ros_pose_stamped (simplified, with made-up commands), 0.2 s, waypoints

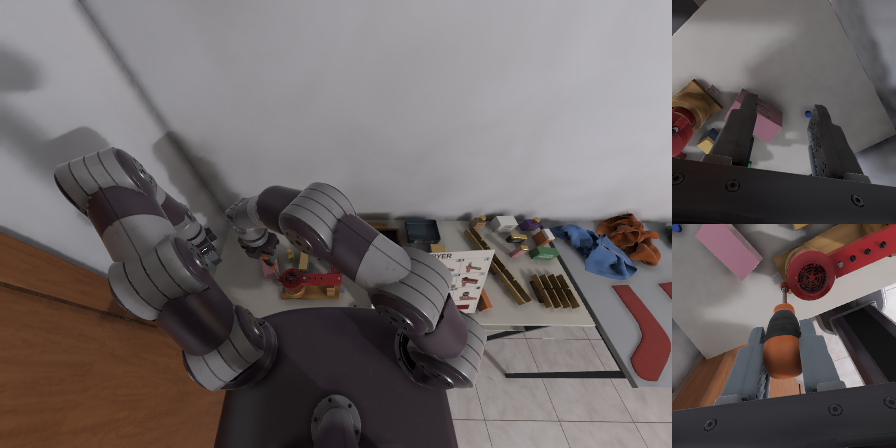R 330 217 1075, 1 0 -100, -25 -97 -1, 29. L 362 422 1017, -1 -1 -100, 74 68 -1, 46. Base. Head 0 56. Camera 13 3 1729, 56 0 -83, 0 -100 0
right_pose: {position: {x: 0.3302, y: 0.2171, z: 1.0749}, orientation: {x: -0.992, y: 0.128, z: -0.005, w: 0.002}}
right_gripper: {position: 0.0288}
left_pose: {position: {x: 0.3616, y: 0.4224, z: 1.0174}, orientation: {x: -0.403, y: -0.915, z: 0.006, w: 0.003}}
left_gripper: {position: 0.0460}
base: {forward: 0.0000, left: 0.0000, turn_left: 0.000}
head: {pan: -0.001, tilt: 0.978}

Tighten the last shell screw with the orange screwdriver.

right_pose: {position: {x: 0.3299, y: 0.2157, z: 1.0722}, orientation: {x: -0.963, y: 0.270, z: -0.004, w: 0.005}}
right_gripper: {position: 0.0175}
left_pose: {position: {x: 0.3617, y: 0.4224, z: 1.0176}, orientation: {x: -0.404, y: -0.915, z: 0.000, w: 0.001}}
base: {forward: -0.0002, left: -0.0001, turn_left: 0.000}
head: {pan: -0.005, tilt: 0.976}
